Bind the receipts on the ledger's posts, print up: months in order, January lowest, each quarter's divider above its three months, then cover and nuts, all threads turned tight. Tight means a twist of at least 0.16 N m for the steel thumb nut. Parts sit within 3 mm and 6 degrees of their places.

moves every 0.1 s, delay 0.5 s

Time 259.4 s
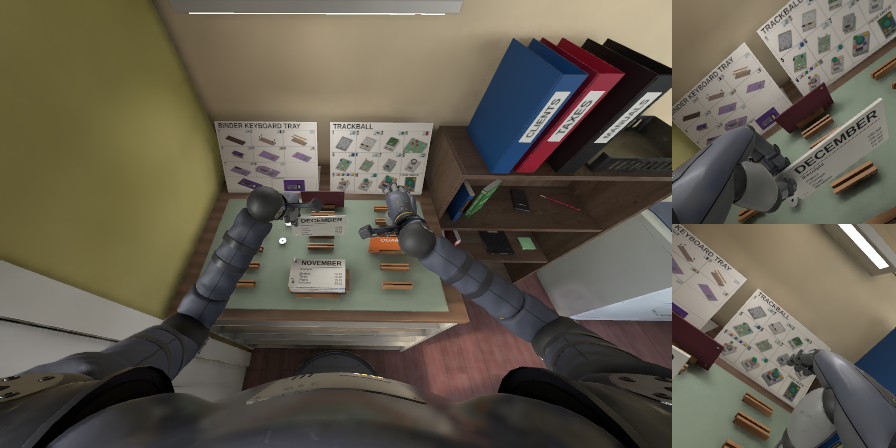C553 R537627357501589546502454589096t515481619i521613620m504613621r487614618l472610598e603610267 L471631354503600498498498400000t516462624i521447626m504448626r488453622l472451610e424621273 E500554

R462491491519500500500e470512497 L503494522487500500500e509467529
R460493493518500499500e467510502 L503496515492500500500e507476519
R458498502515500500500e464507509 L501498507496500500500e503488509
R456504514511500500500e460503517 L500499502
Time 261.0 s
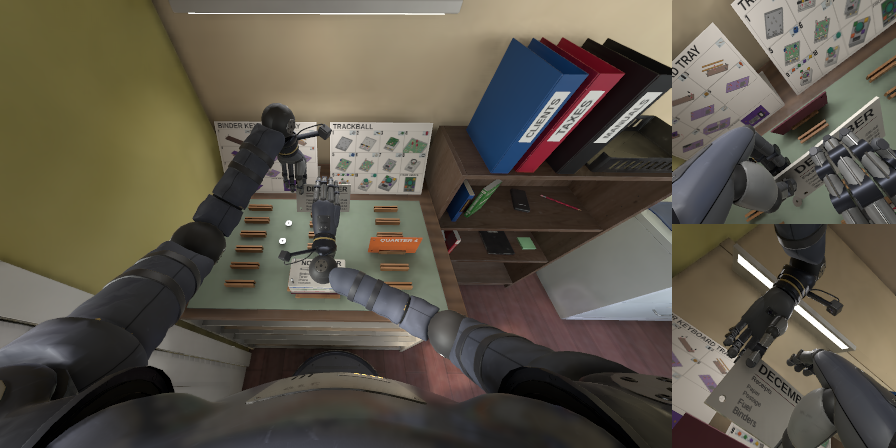C553 R490626367501544590501410544096t515481619i521613620m504613621r487614618l472610598e560623273 L475621374503590456498456410000t516462624i521447626m504448626r488453622l472451610e433593308 E500554

R502503507498496504500t500511502i500490501m500490501r500494500l500496502
R501502504498498502500t500506501i500495500m500495500r500494500l500498501
R500500501499499501500t500494499i500499500m500495500r500494500
Rt500498500m501500500r500494500l500498501
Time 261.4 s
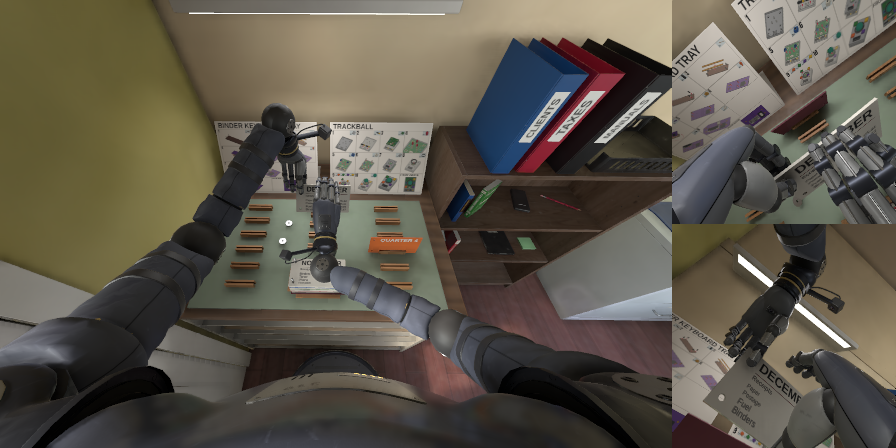C553 R490627368498545589502411545096t515485622i521608623m504608624r487607621l472602604e560623273 L475621374503590456498456410000t515462624i521447626m503449625r488453622l472451610e434593308 E500554

Rt500505501i500498500
R500500500t500508501m500501500r500499500l500499500 L500500500
Rr500499500
hold
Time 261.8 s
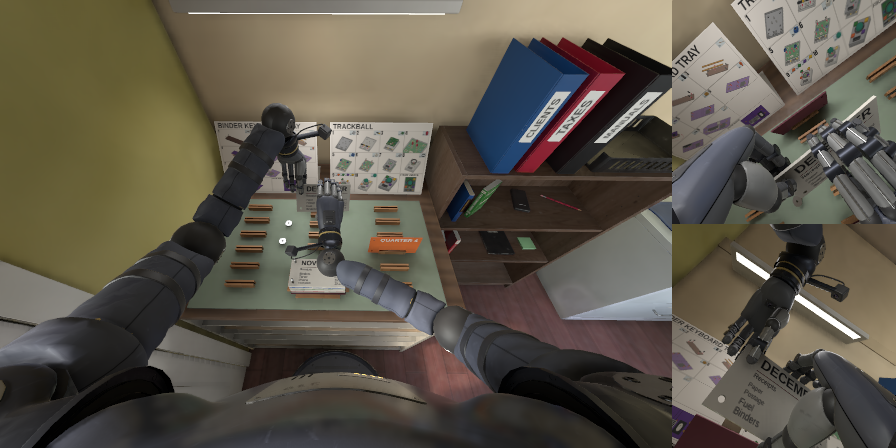C553 R490628371491548587504412548087t515495624i521597625m504597625r487597621l472595607e563622275 L475621374503590456498456410000t515462624i521447626m503449625r488453622l472451610e433593308 E500554

R500499499t500501500r500499500
Rt500499500i500500501r500499500
R500499498t500498500i500502500m501502500r500501500l499505498
Rt500497500i500503500m501504500r500503500l499506498
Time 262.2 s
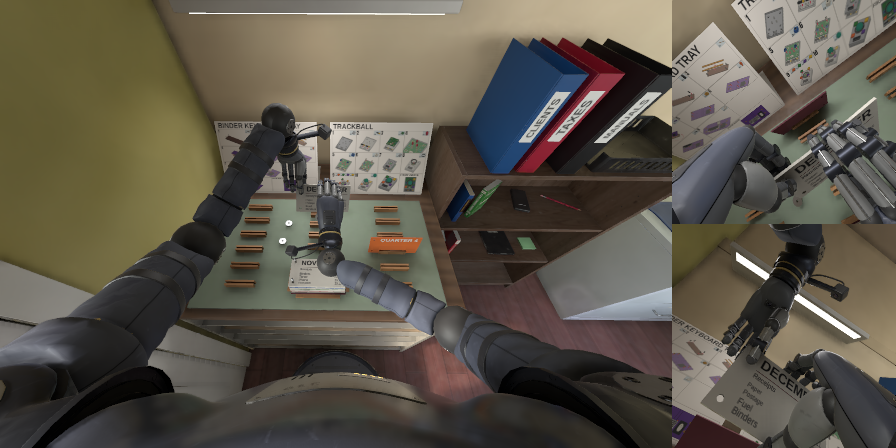C553 R490628371490548587504412548087t515494624i521596625m504597625r487595621l473592608e563622275 L475621374503590456498456410000t515462624i521447626m503449625r488453622l472451610e434593308 E500554

R500499499t500496500i500504500m500505500r500505500l499507497
Rt501492497i500511497m500511498r500515499l500511495
Rt501491495i500513495m499513496r500517496l499516491
Rt500493496i500511495l499515491
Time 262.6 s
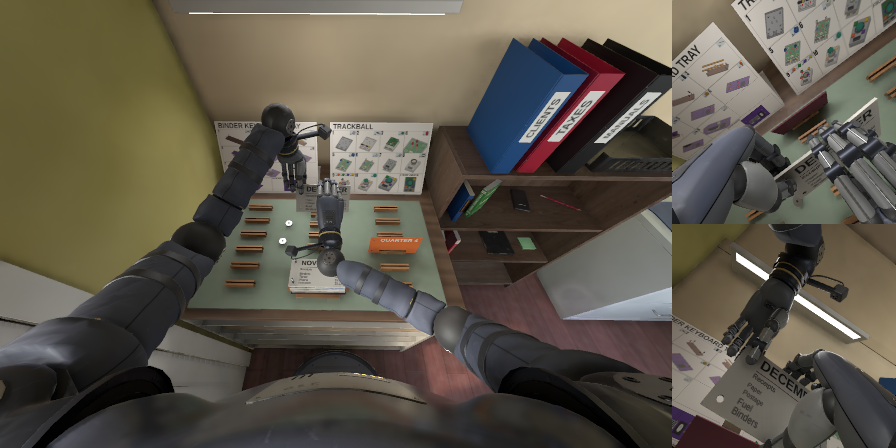C553 R490628371490547588504412548089t515492624i521596626m504597625r487595621l473590609e563622275 L475621374503590456498456410000t515462624i521447625m503449625r488453622l472451610e434593308 E500554

Rr500505498l499508495
Rt500503502i500496502m500495502r500496503l500494504
R500502501501499501500t500508504i500489505m500488503r500488504l500487508
R499503502502499503500t500509504i500489504m500488503r500487503
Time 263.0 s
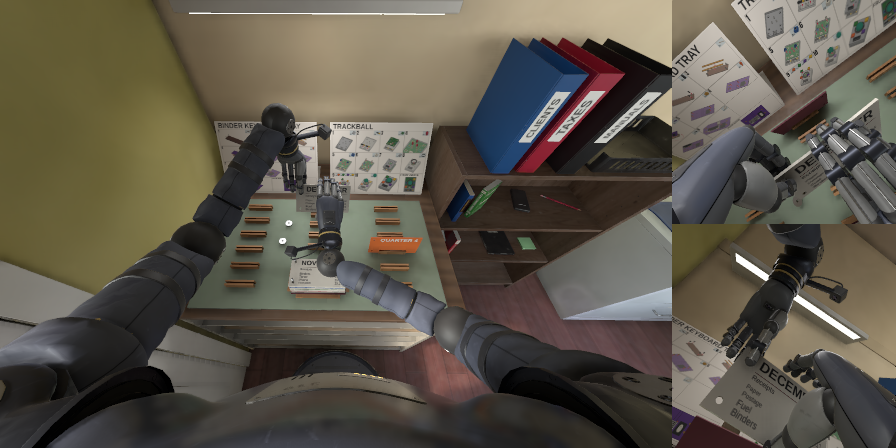C553 R490627370490547587504412548096t515486622i521604624m505606625r487606621l473599605e563622274 L475621374503590456498456410000t515462624i521447626m503449625r488453622l472451610e434593308 E500554

Rt500510503i500490502m500490501r500489501l500492504
R499501501501500502500t500508502i500492501m500493501
Rt500507501i500494500m500494500r500494500
Ri500495500m500495500r500495500
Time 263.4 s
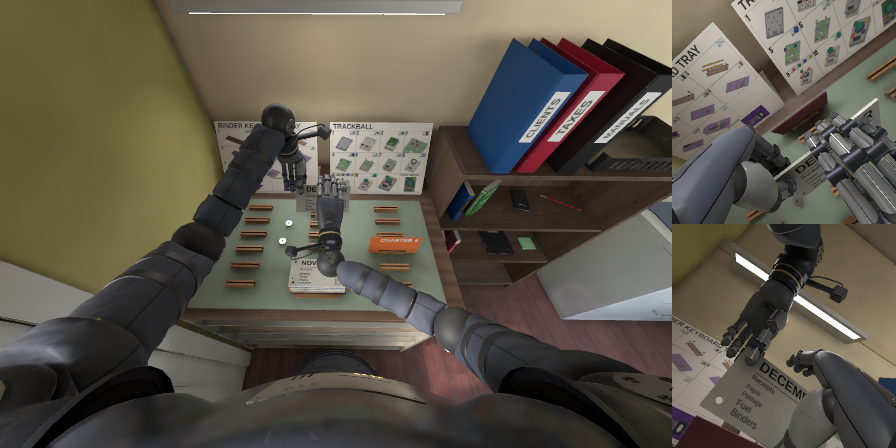C553 R490627370490547588505412548096t515483620i521610622m504610623r487612619l472606601e563622274 L475621374503590456498456410000t515462624i521447626m503449625r488453622l472451610e434593308 E500554

Rt500504501i500499500m500500501r500494500l500498501 Lt499487496i500509497m501504499
Rm500501500r500499500
Rr500499500
Rt500504501
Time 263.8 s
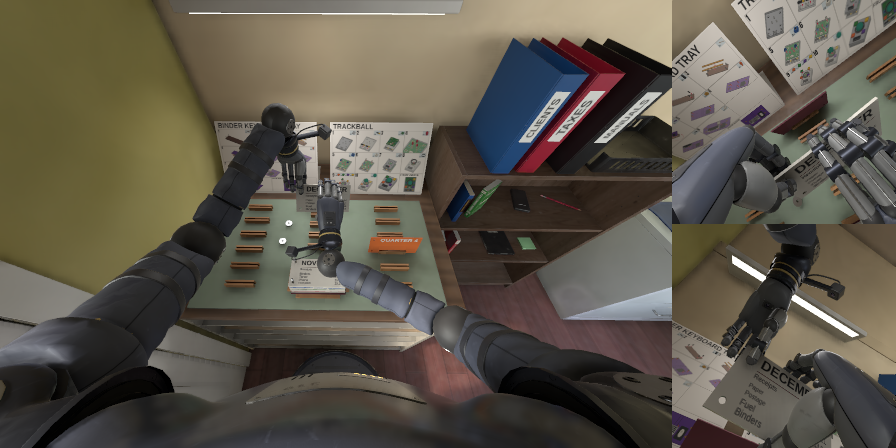C553 R490628371488545588507412546088t515494624i521597625m504597625r487598621l472595607e563622275 L475621374503590456498456410000t515462624i521447626m503449625r488453622l472451610e434593308 E500554

Ri500499501 Lt499490497i499507497m500504498
Rr500498501 Lt500497499i499502499m500501499
Lt500501500i500499500m500499500r500499500l500499500e496497501
Lt500502500i500498500m500497500r500497500l500497500
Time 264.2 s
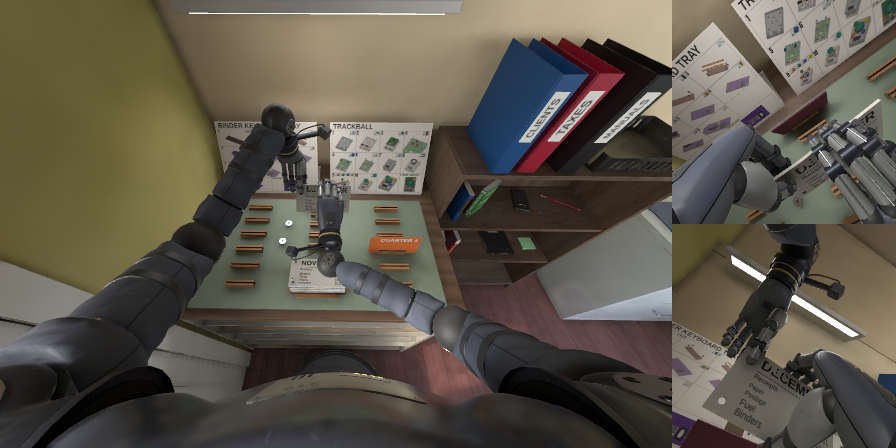C553 R490628371488545588507412546087t515494624i521596625m504596625r487596621l472594608e563622275 L475621374503590456498456410000t515462624i522447626m504448626r488453622l472451610e434593308 E500554

Rr500499500 Lt500503500i500497500m500496500r500496500l500496500
L500500500t500504500i500496500m500495500r500495500l500495500
Lt500508500i500490500m500489500r500485500l499485500
Lt500505500m500491500r500486500l500489500
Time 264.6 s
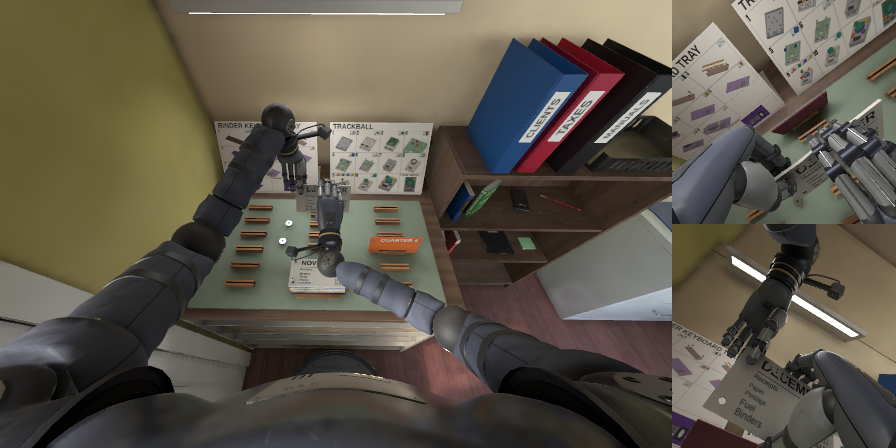C553 R490628371488545588507412546087t515494624i521596626m504596625r487596621l472593608e563622275 L475621374503590456498456410001t515463625i522447626m504448626r488453622l472451610e434593308 E500554

Ll500494500
Li499498500m500499500l500496500
hold
hold
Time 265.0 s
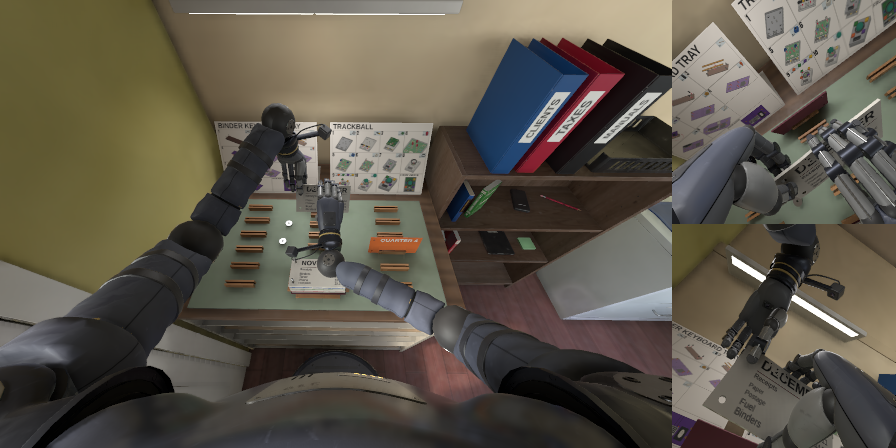C553 R490629371488545588507412546087t515494624i521597626m504596625r487596621l472593608e563622275 L475621374503590456498456410009t515467625i522443626m504443626r488448622l473446610e433592308 E500554

hold
hold
L500498500e495495503
L500493503e492489506
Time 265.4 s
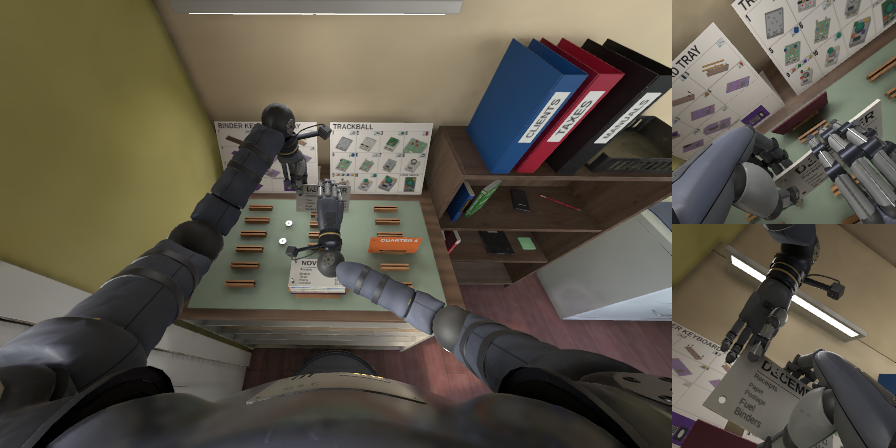C553 R490629371488545588507412546087t515494624i521597626m504596625r487596621l472593608e563622275 L475621374503590456498456410021t515471625i521435626m504435626r488435622l472435610e433592308 E500554

R500500499499500500500 L498488506501499500500e492485508
R500501497497500500500 L490485509504499500500
R500502493495500499500 L481486509509500501500
R499503487490501498500 L473499504513500501500
R498505483486501498500 L467513498516500500500
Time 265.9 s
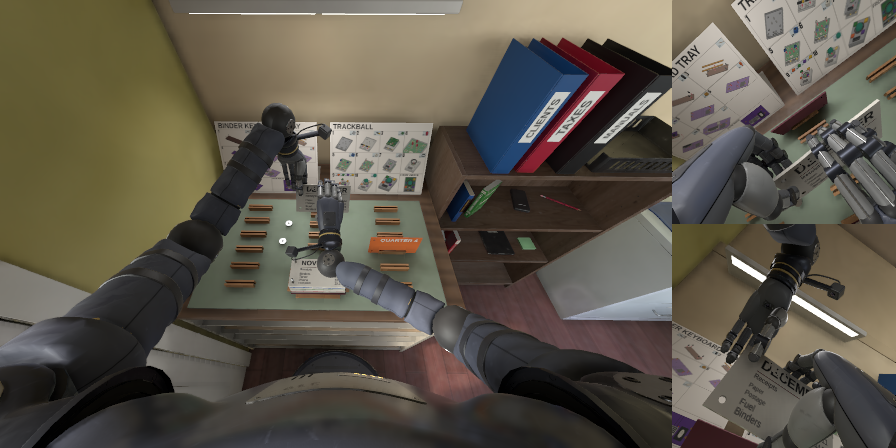C553 R490628371488545588507412546087t515494624i521597626m504596625r487596621l472593608e563622275 L475620374503590456498456410021t515471625i521435626m504436626r488435622l472433610e432591309 E500554

R496505481484500498500e500504490 L465520496517501500500
R496505480483500498500e499503492 L465520496517500501500e468525465
R498506481483501498500e496503493 L466520496517500501500
R499507481483501498500 L467521496517500501500
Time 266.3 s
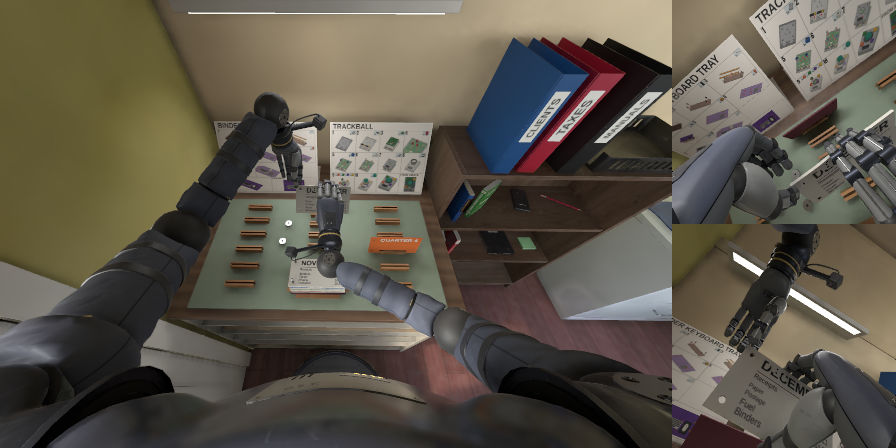C553 R490629369488549586507414550087t515494624i521597626m504596625r487596621l472593608e563623273 L470615377502593462499462407021t515471625i521435626m504436626r488435622l472433610e426587310 E500554

R498506481483500497500 L468520496516500501500
R497506481483500497500 L470518496514500500500
R497506481482501498500 L477513497511500500500
R498506482482501498500 L486508499507500501500
